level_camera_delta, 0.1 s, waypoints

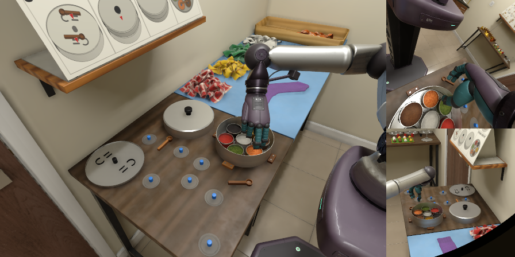R 182 496 497, 1 100 0, -9 0 -100, 45, tips 15 16 125, 24 76 125, 7 76 125, -10 40 66, -22 39 59. Base. Camera 1465, -2 67 74, 100 3 0

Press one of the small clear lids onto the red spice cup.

R452515429500501500482t500510500i500492500m500492500r500500500l500500499 B500500500
